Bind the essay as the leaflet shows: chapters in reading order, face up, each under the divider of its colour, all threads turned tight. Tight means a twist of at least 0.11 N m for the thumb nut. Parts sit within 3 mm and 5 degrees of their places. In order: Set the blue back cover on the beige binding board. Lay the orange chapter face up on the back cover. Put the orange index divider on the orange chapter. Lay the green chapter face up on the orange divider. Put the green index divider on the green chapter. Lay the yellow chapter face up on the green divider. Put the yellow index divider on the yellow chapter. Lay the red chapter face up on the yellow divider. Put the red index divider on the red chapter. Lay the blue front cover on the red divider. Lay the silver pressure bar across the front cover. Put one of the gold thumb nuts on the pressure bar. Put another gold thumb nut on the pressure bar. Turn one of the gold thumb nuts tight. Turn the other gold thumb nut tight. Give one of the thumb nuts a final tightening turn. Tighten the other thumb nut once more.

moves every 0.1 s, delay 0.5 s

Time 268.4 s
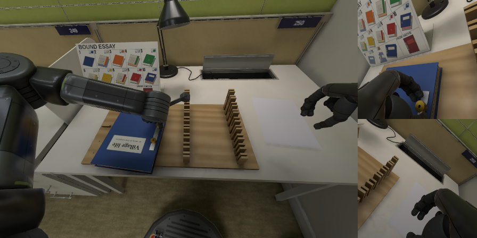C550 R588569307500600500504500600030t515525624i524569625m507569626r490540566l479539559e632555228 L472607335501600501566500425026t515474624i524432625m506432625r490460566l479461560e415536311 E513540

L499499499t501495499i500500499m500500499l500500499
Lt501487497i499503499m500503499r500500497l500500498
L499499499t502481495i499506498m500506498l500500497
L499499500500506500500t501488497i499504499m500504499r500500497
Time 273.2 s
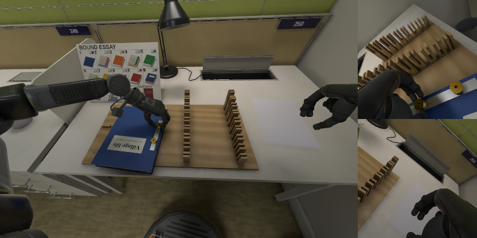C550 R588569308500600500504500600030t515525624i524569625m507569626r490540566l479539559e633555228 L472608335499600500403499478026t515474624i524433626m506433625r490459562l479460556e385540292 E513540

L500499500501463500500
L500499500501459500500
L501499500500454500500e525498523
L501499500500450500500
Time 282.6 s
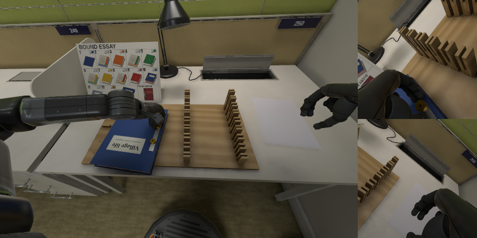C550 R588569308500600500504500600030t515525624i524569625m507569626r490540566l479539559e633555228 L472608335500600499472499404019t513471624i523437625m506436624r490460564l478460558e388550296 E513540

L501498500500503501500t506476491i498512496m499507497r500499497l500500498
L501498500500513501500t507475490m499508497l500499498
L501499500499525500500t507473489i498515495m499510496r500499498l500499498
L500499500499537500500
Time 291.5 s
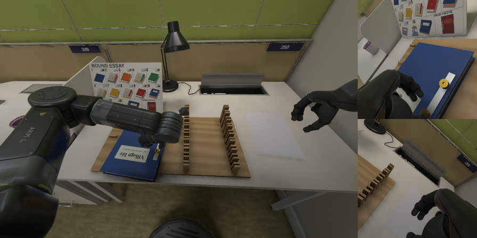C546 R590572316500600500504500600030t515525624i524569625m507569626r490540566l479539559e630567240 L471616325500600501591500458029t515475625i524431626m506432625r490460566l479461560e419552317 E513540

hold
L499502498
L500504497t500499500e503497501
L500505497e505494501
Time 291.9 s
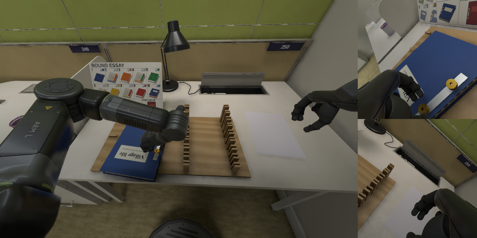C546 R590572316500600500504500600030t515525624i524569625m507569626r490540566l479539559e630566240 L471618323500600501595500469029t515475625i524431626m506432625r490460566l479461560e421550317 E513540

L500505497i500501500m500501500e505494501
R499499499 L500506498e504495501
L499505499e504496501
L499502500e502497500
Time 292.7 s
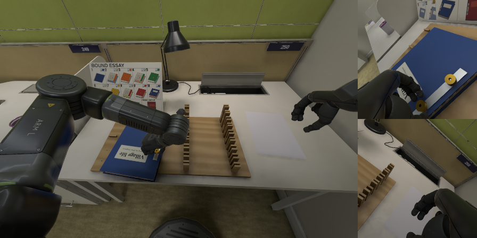C546 R590572316500600500504500600030t515525624i524569625m507569626r490540566l479539559e630566240 L471621323500600501595500468027t515474625i524432626m506432625r490460566l479461560e424547318 E513540

hold
Lt500498500i500501500m500501500
Lt500495498i500502499m500501499r500500499l500500499
Lt501491497i500503499m500502499r500500497l500500497
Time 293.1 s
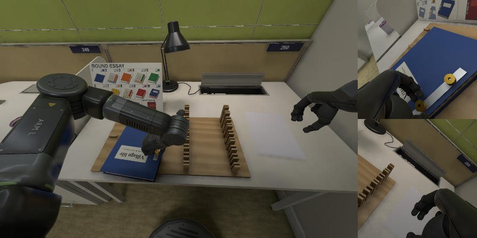C546 R590573316500600500504500600030t515525624i524569625m507569626r490540566l479539559e630567239 L471622323500600500595500468023t515472625i524434626m506434625r490460566l479461560e424548318 E513540

Ll501500497
Lt501488497i499505499m500504499r500500497
Lt501487496i499505498m500504498r500500497l501499497
L498499499500502500500i499506498m500505498
L499499499500511500500m500504499r500500497l500500498e500487500
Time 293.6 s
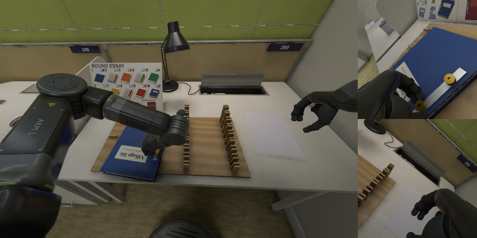C546 R590573316500600500504500600030t515525624i524569625m507569626r490540566l479539559e630567239 L471622323500600500595500468016t515469624i524438625m506437624r490460565l479461559e424548318 E513540

L499499499500523500500t501488497i499505499r500500497l500500498e499481498
L498499500500537500500i499504499l500500498
L498499500500546500500t500489497r500499498l500499498
L498499500500550500500t500490497i499503499m500503499
L499499500500551500500t499492497i500502499m500501499r500499499l500499499
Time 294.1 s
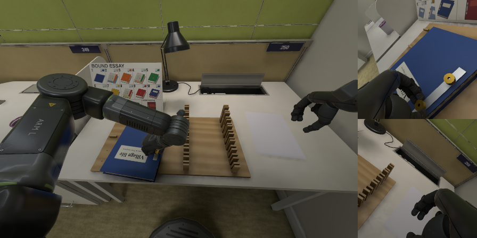C546 R590573316500600500504500600030t515525624i524569625m507569626r490540566l479539559e630567240 L471622323500600500594500465014t515468624i524439625m506438624r490460561l479460555e424546318 E513540

L499499499500552500500t499493498r499499499l500499499e448504477
L499499499500552499500i500501500r499498499e440515468
L498499500500551499500t500491498i499503500e441514462
L499499500500551499500t500490497i499504499m500503499
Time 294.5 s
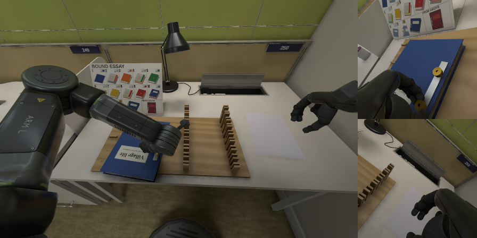C546 R590573316500600500504500600030t515525624i524569625m507569626r490540566l479539559e630567240 L471623323500600500553500415014t516468624i523440625m506439624r491460558l479460552e416541315 E513540

L499499500500550499500r500499499
L499499500500547499500t499492498e478488476
L500499500500538499500
L500499500500528499500
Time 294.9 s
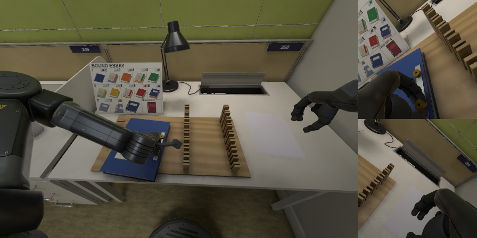C546 R590572316500600500504500600030t515525624i524569625m507569626r490540566l479539559e630566240 L471622322499600499481499402014t516468624i524439625m506438624r490458557l478459551e394543303 E513540

L500499500500522499500
L500499500500521499500i499503499e510480504
L499499500500521500500e508487504
L499499501500521500500e504497503
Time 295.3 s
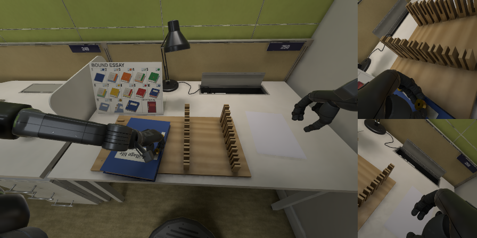C546 R590572316500600500504500600030t515525624i524569625m507569626r490540566l479539559e630566240 L471622322499600500427499431014t516467624i524439625m506438624r490457556l478459551e384539293 E513540

L500499501500521500500t499493498m500502500e497511501
L500499500501521500500e493523500
L500499500500521499500
L500499500500524500500t498493498e498526503
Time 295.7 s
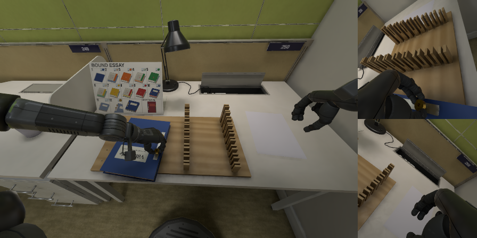C546 R590572316500600500504500600030t515525624i524569625m507569626r490540566l479539559e630567240 L471622322499600500407499463014t516467624i523439625m506438624r490457556l478459551e386532294 E513540

L500499500500535500500t498494498e504529509
L500499500500545500500i500503499r500500501l500500501
L500499500500550500500
L500499500500551500500e533506528
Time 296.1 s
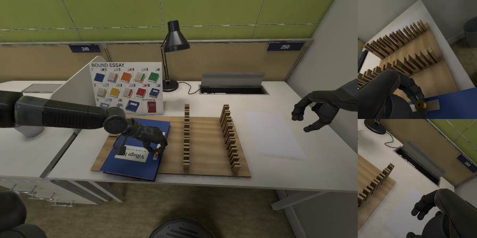C546 R590572316500600500504500600030t515525624i524569625m507569626r490540566l479539559e630567240 L471622322500600500400500492014t516468624i523439625m506438625r490457556l478459551e385539294 E513540

L500499499500552500500
L500499499500550501500t499493498m500502499e539500526
L500499499500539501500r500500499l501500499
L500499499500527501500t499495499i499502500
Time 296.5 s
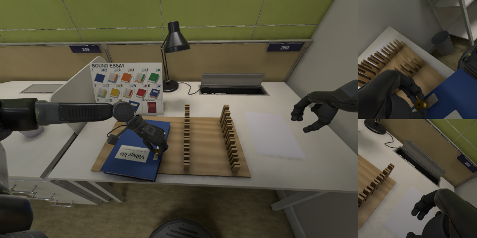C546 R590572316500600500504500600030t515525624i524569625m507569626r490540566l479539559e630567240 L471622323500600501414500550014t516468624i524439625m506438625r490457557l478459552e390548300 E513540

L500499499500513501500t500499500i500501500m500501500r500500499l500500501
L499499499500501501500t500501500i500499500m500499500r500500501l500500501
L499499499500488501500t500501500i500499500m500498501
L499499499500476500500t499502500i500498500m500497500e482499490
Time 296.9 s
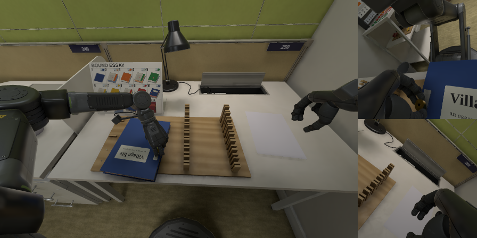C546 R590572316500600500504500600030t515525624i524569625m507569626r490540566l479539559e630566239 L471622322500600501460500591014t516468624i524439625m506438625r490457557l478459552e404548310 E513540

L499499499500464500500t500502500i500497500m500497500
L499499499500454500500t500503500i500496500m500497500
L499499499500450500500i500497500e465495474
L499499499500450500500m500498500r500501502l500501501
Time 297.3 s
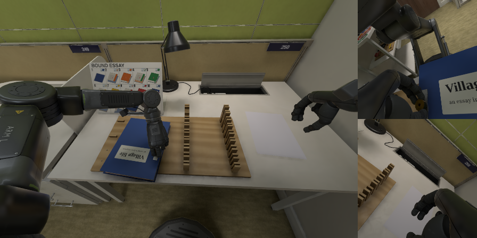C546 R590572316500600500504500600030t515525624i524569625m507569626r490540566l479539559e630567239 L471622322500600500472500596016t516469624i524438625m506438625r490457557l478459552e405549311 E513540

L499499499500454500500t500501500i500499500
L499499499501458500500r500503504l501502503
L500499499501463499500r500503504l501502503e486489484
L500499499501467499500t500501500l501502503
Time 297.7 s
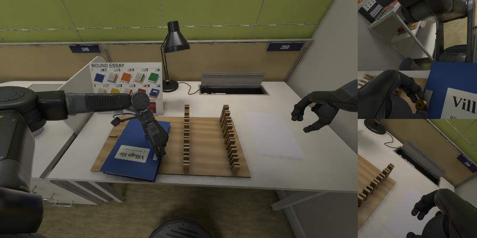C546 R590572316500600500504500600030t515525624i524569625m507569626r490540566l479539559e630567239 L471622322499600500418499558024t515473624i524434625m506434625r490457557l478459552e392548302 E513540

L500499498500470500500r500500502l500500502e491496490
L500499498500470500500r500500502l500500502e492509491
L500499499500470500500
L500499500500469500500r500500502l500500502
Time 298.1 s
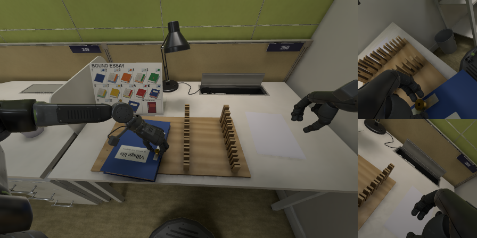C546 R590573316500600500504500600030t515525624i524569625m507569626r490540566l479539559e630567240 L471622323499600500400499505025t515473624i524433625m506433625r490460561l478460554e383545293 E513540

L500499500500469500500r500499501
L500499500500465500500r500499501
L500499501501459500500
L501499501501454500500e523509526
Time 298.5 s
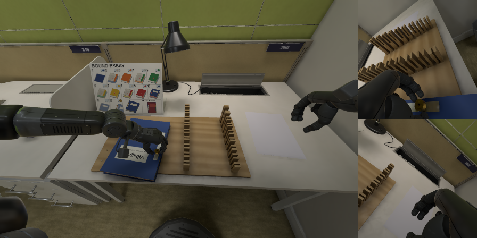C546 R590573316500600500504500600030t515525624i524569625m507569626r490540566l479539559e630567240 L471623322499600500408499461026t515474624i524433625m506433625r490461564l479461557e380546290 E513540

L501499500501451500500i500499500
L500498500501449500500e543509537
L500499500500448501500
L500500500500449501500
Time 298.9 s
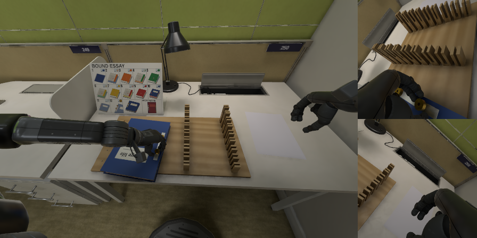C546 R590573316500600500504500600030t515525624i524569625m507569626r490540566l479539559e630567240 L471623322499600499437499422026t515474624i524433625m506433625r490460566l478461559e382551293 E513540

L500500499499449501500e550506527
L500500498499449501500t500499500e550485525
L499499499499449501500t500494499i499503500m500502500e547471519
L499498499499455502500t500498500i500502500m500501500e539469513
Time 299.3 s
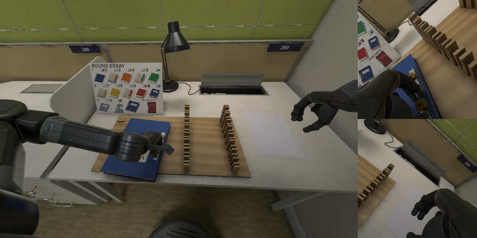C546 R590573316500600500504500600030t515525624i524569625m507569626r490540566l479539559e630567240 L471622323501600500514500401027t515474624i524432625m506433625r490460566l478461559e398555307 E513540

L499498499500465501500t500496500i500505500m500504500e528473507
L499499499500478501500t500497500i500505500m500504500e517482504
L498498500499490500500m500504500
Lt500495498i499502499m500501499
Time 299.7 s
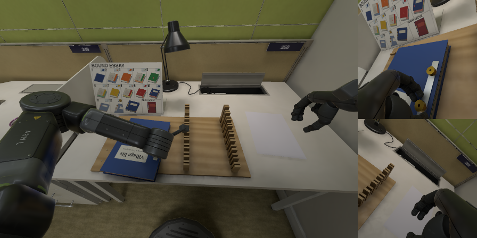C546 R590572316500600500504500600030t515525624i524569625m507569626r490540566l479539559e630567240 L471622322501600500578499437025t515473624i524432625m506433625r490460566l478461559e417552316 E513540

Lt501489496i499504498m500503498r500500498l501499498
Lt502485495i499505498m500504498r500500497
L499499499500506501500t502485495i499505498m500504498r500500497l501499497
L499499499500517501500t502485496i499506499m500505499r500500497
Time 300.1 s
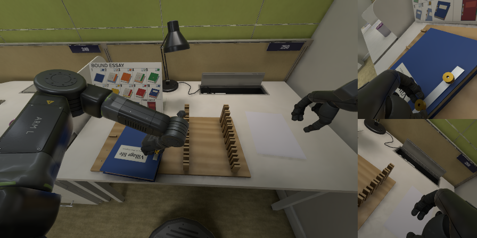C546 R589572315500600500504500600030t515525624i524569625m507569626r490540566l479539559e629566240 L471622322500600500595500468017t515470624i524438626m506437625r490460566l478461559e425544318 E513540

L498499500500531500500i499506498r500500497l500500498
L498499500500542499500i499507498r500500497l500500498e482487493
L498499500500549499500t500486496m500504498r500500497l500500498
L499499500500551500500t499487496i500505499r500499497l500499498
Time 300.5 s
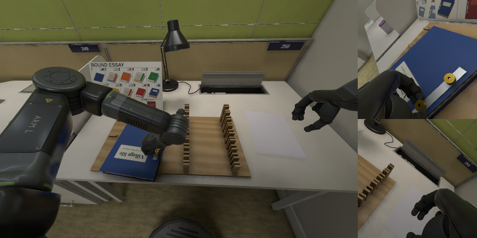C546 R589572315500600500504500600030t515525624i524569625m507569626r490540566l479539559e630566240 L471622322500600500595500467014t515468623i523438625m506439624r490460563l479460557e425544318 E513540

L499499500500551500500t499488496i500504499m500502499l500499498e454500481
L499499500500551499500t499489497l500499498e441513472
L499499500500551499500i499503499r499499499e437520464
L499499500501552499500t500490497r499499499l500499499
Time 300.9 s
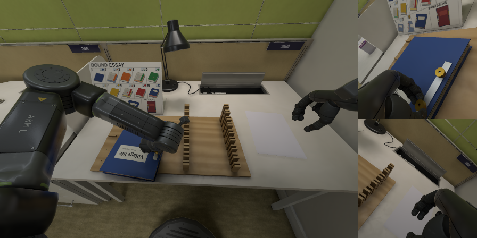C546 R590572316500600500504500600030t515525624i524569625m507569626r490540566l479539559e630567240 L471622323500600500561500420013t516468624i523439625m506440624r490460560l479460554e418540316 E513540

L499499500501551499500t499491497m500502499
L499499500500548499500r500499499e471490471
L499499500500543499500
Re500500500 L500499500500533499500i499505499m500504499r500498499e496482492
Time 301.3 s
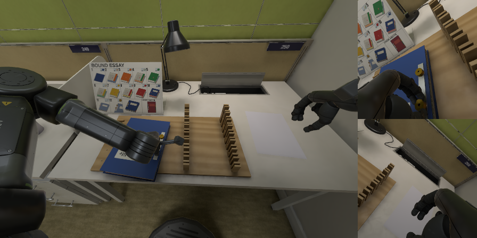C546 R590572316500600500504500600030t515525624i524569625m507569626r490540566l479539559e630566240 L471622322499600499500499400014t516468624i524439625m506439624r490459558l478459552e396543305 E513540

L500499500500525499500t499490497
L500499500500522499500t500488496i499506498m500505498
L500499500500521499500t500489497e509483504
L500499500500520500500i499505498e505494503
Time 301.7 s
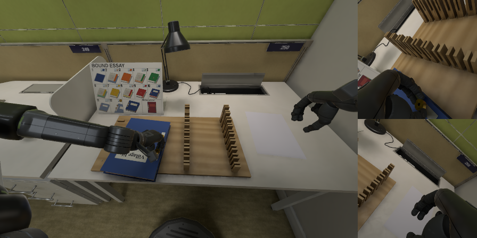C546 R590572316500600500504500600030t515525624i524569625m507569626r490540566l479539559e630567240 L471622322499600499433499425014t516467624i524438625m506438624r490458556l478458551e384540293 E513540

L500499501501520500500m500504499e501505502
L500499500501521500500e495516500
Re500500499 L500499500500522500500e493525500
L500499500500522500500t498489497i500504499e495525501
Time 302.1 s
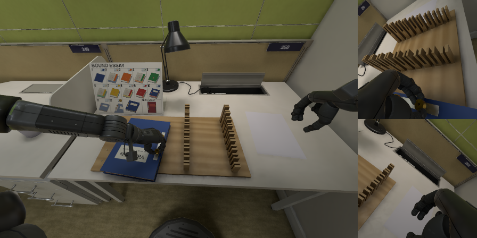C546 R590572316500600500504500600030t515525624i524569625m507569626r490540566l479539559e630567240 L471622322500600500410499456013t515467624i524439625m506439624r490457556l478458551e386532293 E513540

L500499500500529500500e501528506
L500499500500540500500t498490497
L500499499499548500500t498491497i499504499m500503499
L500499499499551500500i499503499
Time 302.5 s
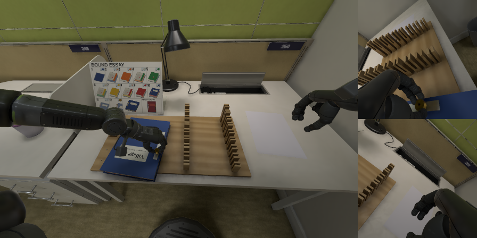C546 R590572316500600500504500600030t515525624i524569625m507569626r490540566l479539559e630567240 L471622322499600500401499489013t516468624i523439625m506439624r490457556l478458551e385538294 E513540

L500499499500552500500t498493498m500503499e535505528
L500499499500552500500
L500499499500545501500e535500522
L500499499500534501500
